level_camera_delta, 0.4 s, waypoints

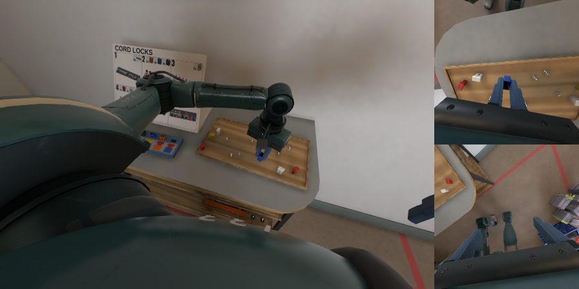R 336 248 51, 0 100 0, 77 0 -64, 110. L 147 439 351, 0 100 -1, -76 0 65, 14. Base. Head 40 48. Camera 1280, 0 74 67, 100 0 0

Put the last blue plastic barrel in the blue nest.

R500500500 L500493500500501500486
